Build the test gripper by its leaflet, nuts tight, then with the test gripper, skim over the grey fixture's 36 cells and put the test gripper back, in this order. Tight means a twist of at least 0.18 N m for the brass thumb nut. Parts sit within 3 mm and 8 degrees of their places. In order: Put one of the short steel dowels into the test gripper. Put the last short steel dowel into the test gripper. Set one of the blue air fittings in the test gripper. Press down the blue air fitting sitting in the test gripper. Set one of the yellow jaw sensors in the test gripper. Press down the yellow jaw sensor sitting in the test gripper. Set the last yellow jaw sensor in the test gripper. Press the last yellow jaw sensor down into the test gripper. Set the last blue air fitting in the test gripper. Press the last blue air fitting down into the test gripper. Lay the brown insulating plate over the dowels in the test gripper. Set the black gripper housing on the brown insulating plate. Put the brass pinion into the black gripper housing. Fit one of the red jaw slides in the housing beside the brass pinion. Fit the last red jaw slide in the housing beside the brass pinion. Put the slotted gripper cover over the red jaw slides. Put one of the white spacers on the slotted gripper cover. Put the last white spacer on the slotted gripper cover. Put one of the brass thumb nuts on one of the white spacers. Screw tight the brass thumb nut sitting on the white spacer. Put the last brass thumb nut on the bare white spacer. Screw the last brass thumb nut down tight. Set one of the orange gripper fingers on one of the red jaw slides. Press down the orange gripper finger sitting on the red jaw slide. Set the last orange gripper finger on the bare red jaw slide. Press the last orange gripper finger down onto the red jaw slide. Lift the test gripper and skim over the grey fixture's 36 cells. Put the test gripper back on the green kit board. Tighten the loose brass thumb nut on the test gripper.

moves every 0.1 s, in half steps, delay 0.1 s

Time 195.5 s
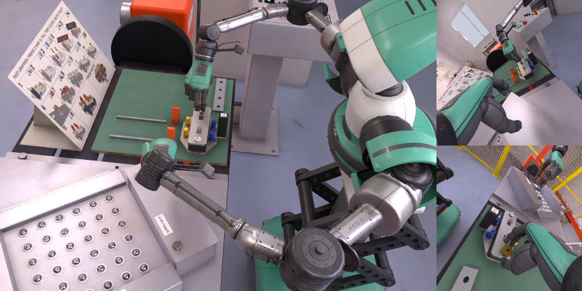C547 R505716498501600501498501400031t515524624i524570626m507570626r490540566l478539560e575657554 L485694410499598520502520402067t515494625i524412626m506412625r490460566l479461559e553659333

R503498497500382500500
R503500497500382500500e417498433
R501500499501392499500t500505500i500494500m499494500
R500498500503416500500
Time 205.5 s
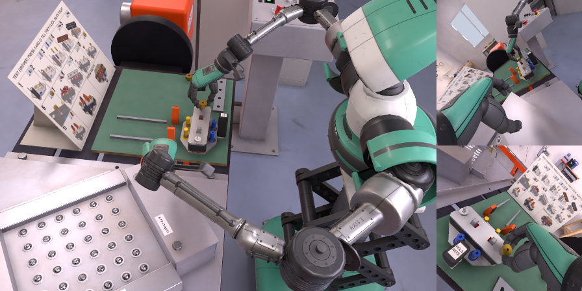C547 R506716499502600500400502501016t514531624i524563625m506561625r490540563l479539557e587657560 L485694410499598520502520402067t515494625i524412626m506412625r490460566l479461559e553659333

R499498499501596501500l501500498
R499498499503580500500i497486495m499487494r500500497l500500498e425486461
R497498500503558500500
R497498500500534500500t506528489r500501497l500500498
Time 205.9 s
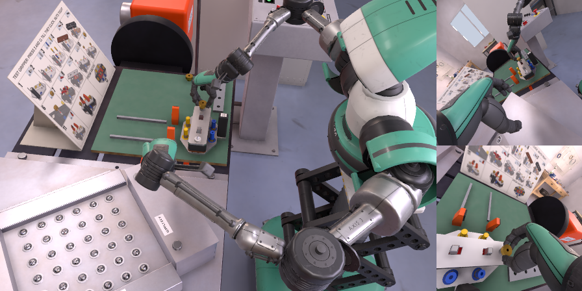C547 R506716499501600499420501560016t513530624i524562625m506560625r490540560l479540554e574655553 L485694410499598520502520402067t515494625i524412626m506412625r490460566l479461559e553659333

hold
Rl500501498
Rm500488494r499501498
hold
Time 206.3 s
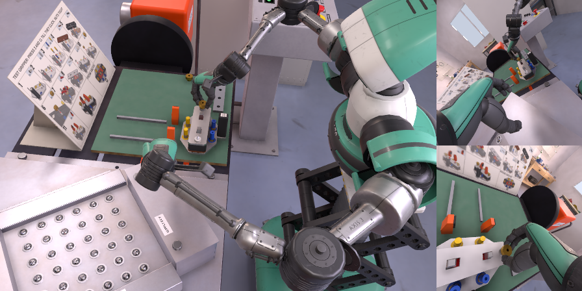C547 R506716499501600499426501567016t514530624i523562625m506560625r490541557l479541552e572655552 L485694410499598520502520402067t515494625i524412626m506412625r490460566l479461559e553659333

hold
R497498500501492501500t503516495i499492498m500493497
R497498500501486501500t500502500i500499500m500499500r500500501
R497498500500488500500t500499500i500501500m500501500
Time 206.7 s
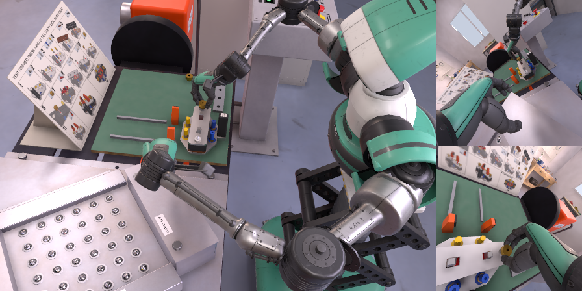C547 R506716499501600500423501564017t515529624i523563625m506560625r490541557l478541552e573655553 L485694410499598520502520402067t515494625i524412626m506412625r490460566l479461559e553659333

R497498500500492500500t499499500i500501500m500502500
R499500499500480500500t500499499i500502499m500502499
R500500500500462500500t500499500i500503500m500503500
R501500501500438500500t500496499i500506500m500509500r500500502l500499502
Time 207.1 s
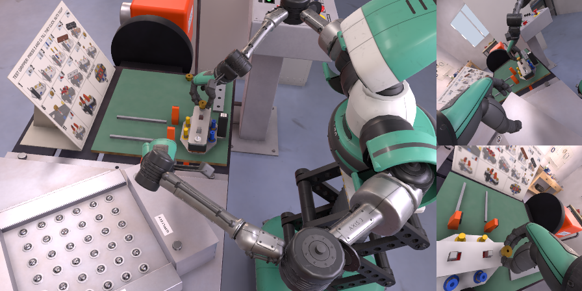C547 R505716499501600500414501550022t514526624i523565625m506563625r490541557l478541552e577655555 L485694410499598520502520402067t515494625i524412626m506412625r490460566l479461559e553659333

R501500501500418500500t500496499r501498503l500499504
R501500501500410500500t501498500m500505500r500499506l500499503
R500498500499412501500t501504500i500497500m500496500r500499507l501499506
R500496500499428501500m500495500
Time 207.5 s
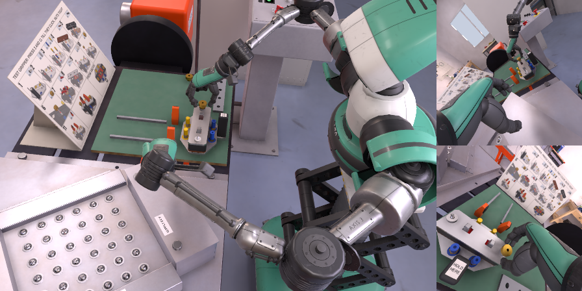C547 R506716499502600501400502490030t515524624i523569625m506569625r490540563l478539556e590658561 L485694410499598520502520402067t515494625i524412626m506412625r490460566l479461559e553659333

R500498500499448501500t500505500i500496500m500495500
R500500500497472500500t500504500i500496500m500495500
R500500500497490500500i500496500m500495500
R500498500t500498500i501500500m500495500
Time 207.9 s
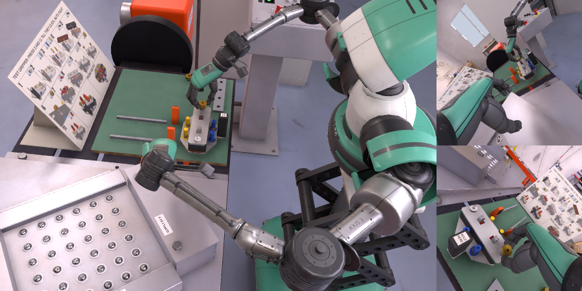C547 R505716499501600500406501466020t515528624i523565626m506562625r490540566l479539560e593658561 L485694410499598520502520402067t515494625i524412626m506412625r490460566l479461559e553659333

R500498500500504500500t500499500i500499500m500499500
R500500500500520500500t501511498i499494499m500496498r500501499l500500499
R501500499500542500500t502520495i498490497m500492496r500500497l500500497e486490497
R501500499500566500500t501513497i499494498m500495498l501500497
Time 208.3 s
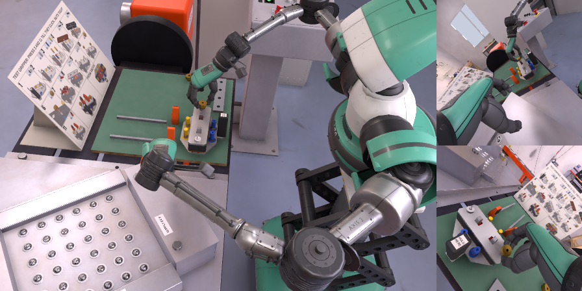C547 R505716499501600499402501481017t514530624i523563626m506561625r490540565l479539558e592657561 L485694410499598520502520402067t515494625i524412626m506412625r490460566l479461559e553659333

R500498500501586499500t503514496i499492497m499494497r500500497
R500498500501596499500t503516494i499491497m499492496r500500497l501501497
R499498499501596501500t504519494i499490497m499491496r500500497
R499498499501578501500t504522492i498489496m500491496r500500497l500500498
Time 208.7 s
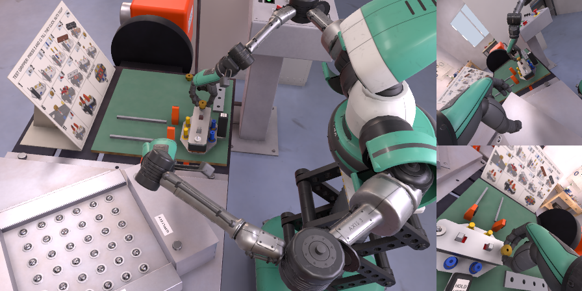C547 R506716499501600499411502545016t514530624i524562625m506560624r490540561l479540555e579656556 L485694410499598520502520402067t515494625i524412626m506412625r490460566l479461559e553659333

R497496500503556500500t505525491i498488496m500490496r500500497l500500498e446486469
R497498500501532499500t506526490i498488496m500489495l500500498
Rr500501498l500501498
hold
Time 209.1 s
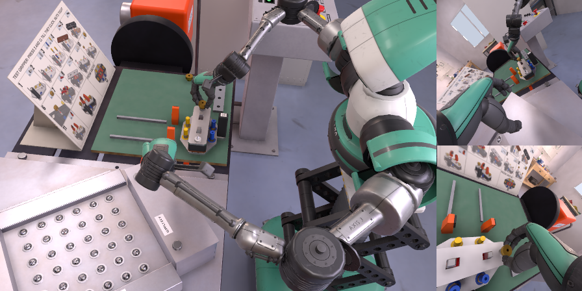C547 R506716499501600499426501567015t513530624i524562625m506559624r490540558l479540552e572654552 L485694410499598520502520402067t515494625i524412626m506412625r490460566l479461559e553659333

hold
R497496500501492501500t505520493i498491497m500492496r500501499
R497496500501486501500t502507498i499497499m500497499r499500500
R497498500500490500500t500499500i500501500m500501500r500499500
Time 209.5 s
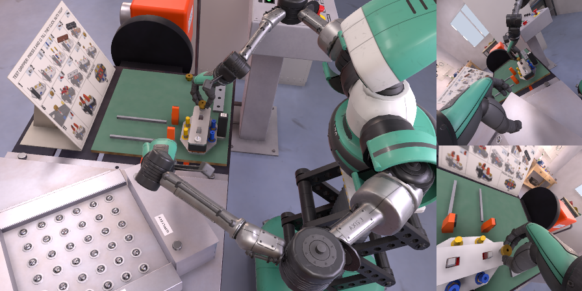C547 R506716499501600500423501563016t514530624i524562625m506560624r490541557l479540552e573654553 L485694410499598520502520402067t515494625i524412626m506412625r490460566l479461559e553659333

R499498499500492500500i500501500
R499498499500480500500t500499500i500502500m500502500
R497498500499460501500t500499500i500502500m500503500
R499498501499436501500t500496500i500505500m500508500r500500501l500499501
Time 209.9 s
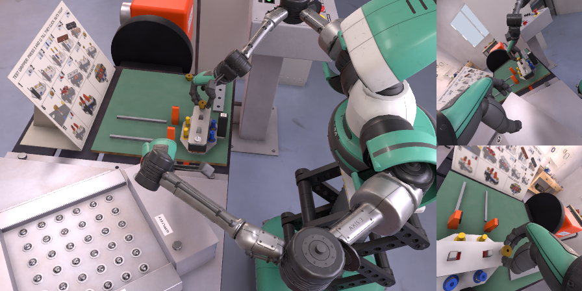C547 R505716499501600500413501550022t513526624i524565625m506562625r491540557l479540552e577655555 L485694410499598520502520402067t515494625i524412626m506412625r490460566l479461559e553659333

R501500501500418500500t501496500m500509500r500500503
R501500501500412500500t501496500m500506500r500499504l500499505
R503500500497412500500t501504500i500497500m500497500r499500508l500499507
R500500500497428500500t501506500m500496500
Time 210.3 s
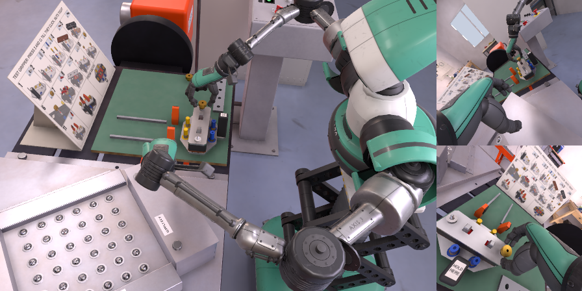C547 R505716499502600500401502490030t514523624i524568625m506569625r490539562l478539556e590657561 L485694410499598520502520402067t515494625i524412626m506412625r490460566l479461559e553659333

R500498500499448501500i500496500
R500498500499472501500t500504500i500496500m500496500r500501501
R500498500499490501500t500499500i500496500
Ri499500500m500496500
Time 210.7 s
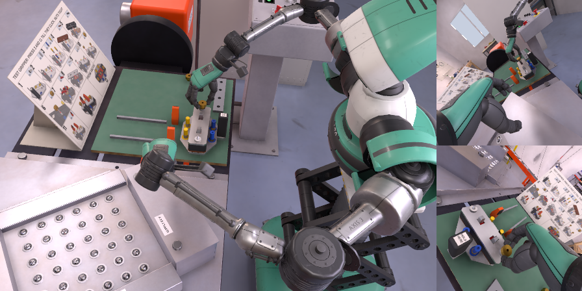C547 R505716498501600500406501466021t515528624i524564626m506564625r490540566l478539560e593658561 L485694410499598520502520402067t515494625i524412626m506412625r490460566l479461559e553659333

R500500500500504500500i500501500m500496501
R501500501500520500500m500496500
R501500501500542500500t500501500i500499500m500501500
R503500500500568497500t501509498i499495499m500497498r500500499l501501499e469490491
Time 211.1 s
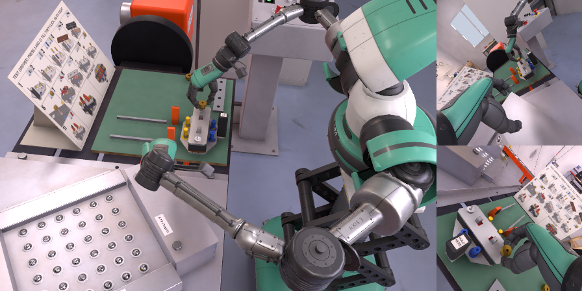C547 R505716499501600500402501481021t515527624i524565626m506561625r490540566l478539560e592658561 L485694410499598520502520402067t515494625i524412626m506412625r490460566l479461559e553659333

R501500499501586499500t501515496i499492498m500495497r500500497l501501497
R499498499501594501500t502519494i498490497m500491496
R499498499501594501500t503521493i498489496m499490495r500500497l501500497
R500498500501578501500t505524492m499490495r500500497l501500498e429486463
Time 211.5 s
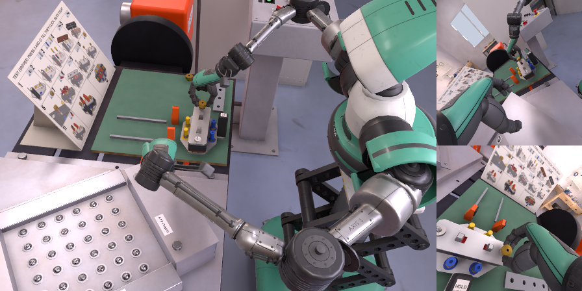C547 R506716499501600499411501545016t513530624i523562625m506561624r490540563l479540556e579656556 L485694410499598520502520402067t515494625i524412626m506412625r490460566l479461559e553659333

R497496500501558499500t506526491i498488496m499489495l500500498
R499496501501532499500t507526490r500500497l500500498
Rl500500498
Rt508526490r500501497l500501498
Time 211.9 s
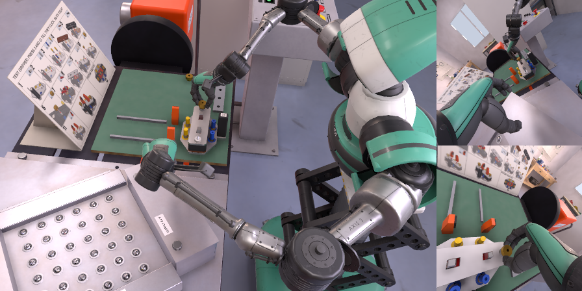C547 R506716499501600499426501567016t512530624i523562625m506560624r490540560l479540554e572654552 L485694410499598520502520402067t515494625i524412626m506412625r490460566l479461559e553659333

hold
hold
R497498500500492500500t504513496i499494498m500494498
R497498500500486500500t499500500i500499500m500499500r500499501l500499501
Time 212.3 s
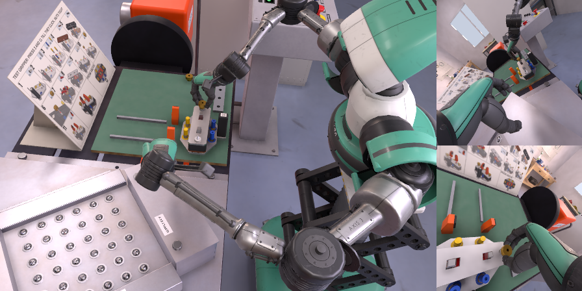C547 R506716499501600500424501565016t513530624i523562625m506560624r490541558l479541553e573654552 L485694410499598520502520402067t515494625i524412626m506412625r490460566l479461559e553659333

R499496501500490500500t500499500i500501500m500501500
R499498501500494500500t500499500i500502500m500502500
R500498500500480500500t500499500i500503500m500503500
R500500500500460500500t500499500i500503500m500503500
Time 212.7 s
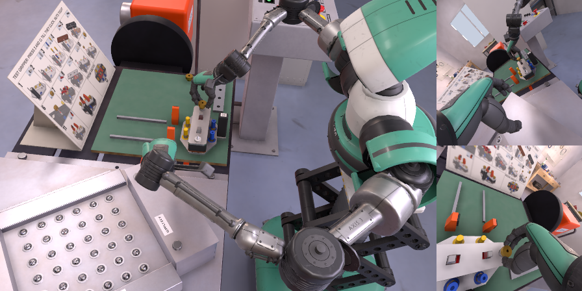C547 R505716499501600500418501557022t512527624i523564625m506562625r490540559l478540553e575655554 L485694410499598520502520402067t515494625i524412626m506412625r490460566l479461559e553659333

R500500500500438500500t501496500i500505500m500506500r500500502l501500502
R501500501500420500500t502496500m500506500l501500504
R501500501499410501500t502498500i500503500
R501500499499410501500t502504500i500498500m500498500r500500505l500500504
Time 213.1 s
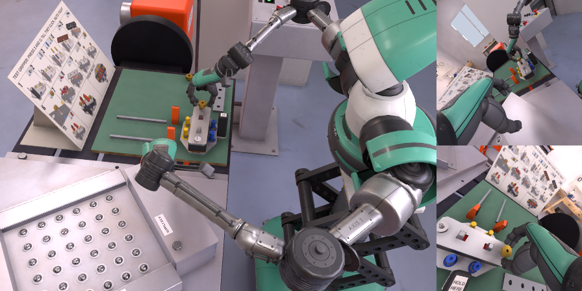C547 R505716499502600500400502506031t514523624i523569625m506569625r490540561l479539557e587657560 L485694410499598520502520402067t515494625i524412626m506412625r490460566l479461559e553659333

R500498500499428501500t501506500i500496500
R500498500499448501500i500496500m500496500
R500500500497472500500t500504500i500496500m500496500
Rt500499500i500496500m500496500
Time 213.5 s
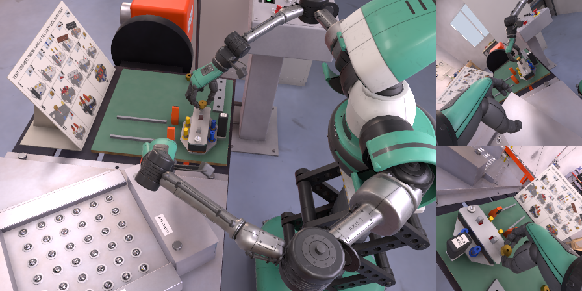C547 R505716498501600500406501466022t515528624i523564625m506565625r490540566l479539559e593658561 L485694410499598520502520402067t515494625i524412626m506412625r490460566l479461559e553659333

R500500500500498500500i500496500m500496500
R500500500500502500500i500501500m500496501
R501500501500520500500m500496501
R503500500500542500500m500495500e489492497
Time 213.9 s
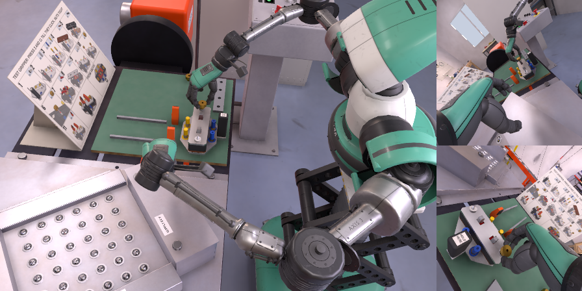C547 R505716499501600500404501471021t515526624i524564626m506560626r490540566l479539559e592658561 L485694410499598520502520402067t515494625i524412626m506412625r490460566l479461559e553659333

R501500499500568500500t501505499i500496499m500498498
R501498499501586499500t501515496i499491498m500493496r500501498l500500498
R501500499501596499500t503525492i498487496m499489494r500500497
R500498497500594500500t505527490i498487495m499486493l501500497e421484463
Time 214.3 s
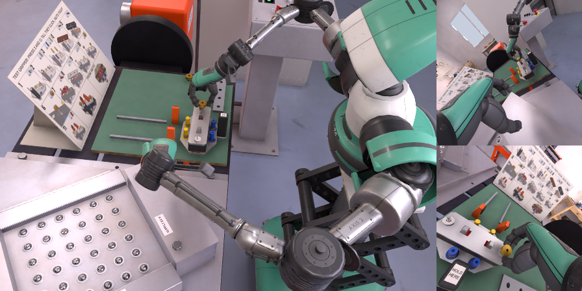C547 R505716499502600499404502529017t511529624i524562625m506559625r490540564l479539558e583656558 L485694410499598520502520402067t515494625i524412626m506412625r490460566l479461559e553659333

R499498499501578501500t508527490i498486495r500500497
R500496500503558500500m500487494r500500497l501501498
R500496500503532500500t511527491i497487496r500500497l500500498
Rr500500497l500500498
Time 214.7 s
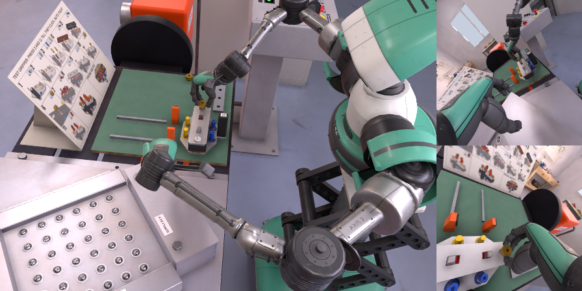C547 R506716499501600500425501566014t509530623i525561625m506558625r490540561l479540555e573655552 L485694410499598520502520402067t515494625i524412626m506412625r490460566l479461559e554658333

R499498499500502500500t512527490i496487495l500500498
hold
Rt513527490i496486494r500501498l500501498
hold
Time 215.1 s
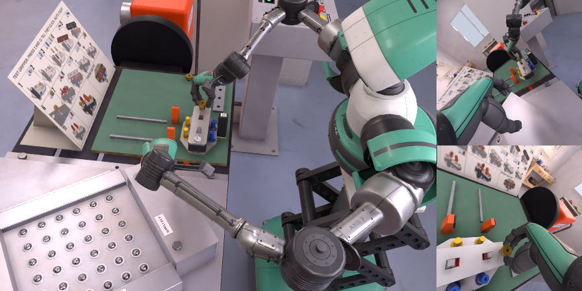C547 R506716499501600500425501566015t510530623i525561625m506558625r491540558l479540553e572655552 L485694410499598520502520402067t515494625i524412626m506412625r490460566l479461559e554658333

Rt511521493i497489496m499491496
R497498500500494500500t503507499i499496499m500497499r500500501l500500501
R497498500500486500500t499500500i501500500m500501500r500499501
Rt500499500i500501500l500499501
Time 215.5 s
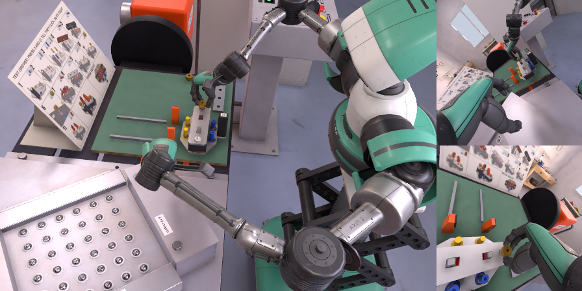C547 R505716499501600500422501563017t509528624i525562625m506559625r491540558l478541553e574655553 L485694410499598520502520402067t515494625i524412626m506412625r490460566l479461559e554658333

R499498499500494500500t500499500i500502500m500502500
R499498499500480500500t500499500i500503500m500503500
R499498499500460500500t501496500i500506500m500508500r500500501l501500501
R500500500500438500500t504495500i500506500m501510500r500500502l501499504
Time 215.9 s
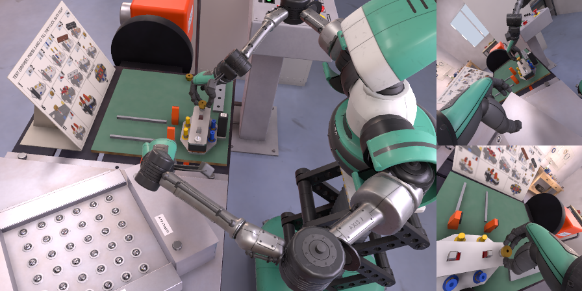C547 R505716499501600500413501549024t509525624i525565625m506563625r491540558l478540553e577655555 L485694410499598520502520402067t515494625i524412626m506412625r490460566l479461559e553658333

R503500500500420500500t506496500i499504500r499501505
R503500500499412499500t504500500m500503500r500500504l500500504
R501498501497412500500t502505500i499497500m500497500r500500505l500500503
R500498503497428503500t501506500i500496500m500495500
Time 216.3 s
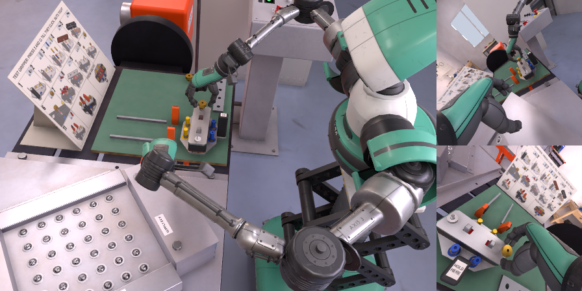C547 R505716498502600500401502490031t514523624i524569625m506570625r490540564l479539558e590657560 L485694410499598520502520402067t515494625i524412626m506412625r490460566l479461559e554658333

R500500500497448503500i500496500m500495500
R500500500499472501500t500504500i500496500m500495500l500500501
R500500500500490500500t500499500i500496500m500495500
Ri500496500m500495500
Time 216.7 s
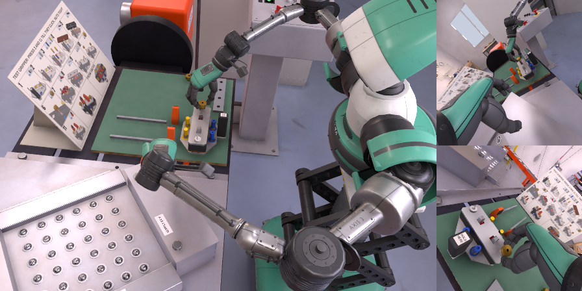C547 R505716499501600500406501466021t515527624i524564625m507563625r490540566l479539560e593658561 L485694410499598520502520402067t515494625i524412626m506412625r490460566l479461559e554658333

R500500500500504500500i499500500m500495500
R501500501500520500500t501511498i499496499m499496498r500501499l500500499
R501500501500542500500t502521494i498491497m499492496r500500497l500500497
R501500501499568499500t503529490i498486495m499488493l501500497e468488490
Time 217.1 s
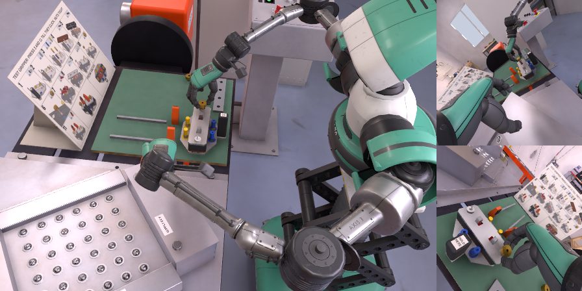C547 R505716499501600500402501480018t515529624i524563625m506561625r491540565l479539559e592658561 L485694410499598520502520402067t515494625i524412626m506412625r490460566l479461559e554658333

R500498500500586500500r500500497
R499498501501596499500i497485495m500488495r500500497l501501497
R499498499500594500500t508525491
R499498499501578501500t510525491r500500497l500500498
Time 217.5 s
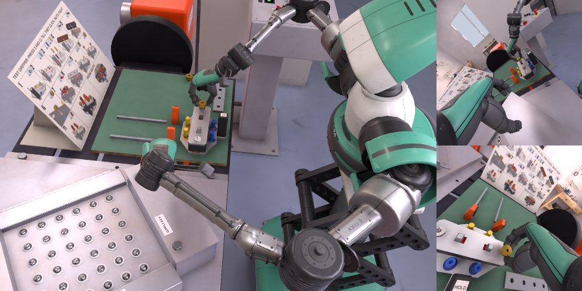C547 R505716499501600499411501545014t508531623i523560625m506559624r491540561l479540555e579655556 L485694410499598520502520402067t515494625i524412626m506412625r490460566l479461559e553659332

R501498499501556499500t513526491i498488495r499500497l500500498
R501498499501532499500
Rt516526490r500501498l500501498
hold
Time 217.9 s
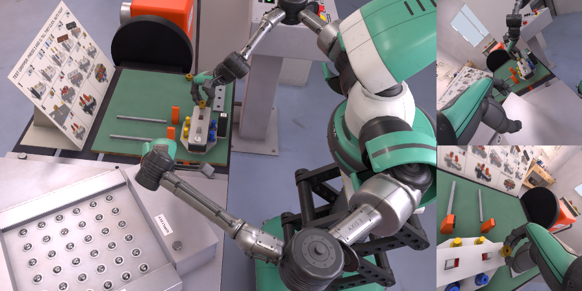C547 R505716499500600500426500567012t507532623i524560625m506558624r490540558l479540553e572655552 L485694410499598520502520402067t515494625i524412626m506412625r490460566l479461559e553659333

Rt517525490i497486495r500501499
Rr499501499l500501499
hold
Rt514519494i498489496m499493497r500501499
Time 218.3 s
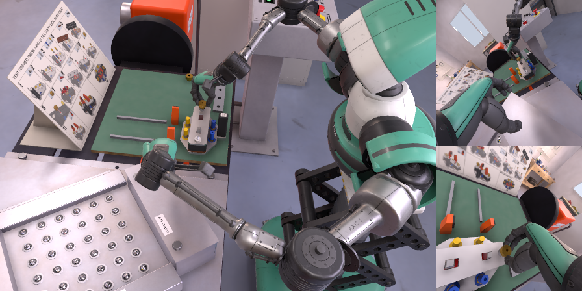C547 R506716499501600500426500567012t508532623i524561625m506558624r490541557l478541552e572655552 L485694410499598520502520402067t515494625i524412626m506412625r490460566l479461559e553659332

R497498497499492499500t505507499i499496499m500498499r501500500
R497498497499486499500t500499500i500501500m500501500l500499501
Rt500499500m501502500r500499501
R497498497500492500500t500499500i500502500m500502500
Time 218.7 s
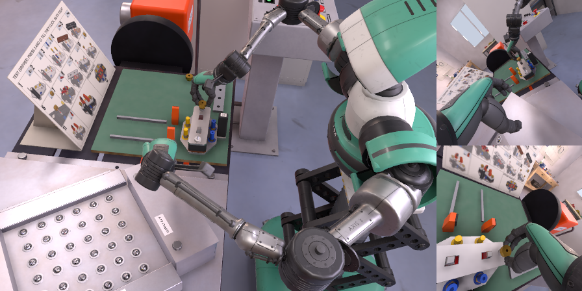C547 R505716499501600500422501562016t507530623i525562625m506559624r491541557l478541552e574655553 L485694410499598520502520402067t515494625i524412626m506412625r490460566l479461559e553659332

R497498497500478500500t501498500i500502500m500503500
R500500497499460499500t502495500i500506500m500507500r500500501l501500501e534498517
R501500499499438499500t506494500i499506500m500510500r500500503l501499504
R501500499497420500500t507495501m500507501
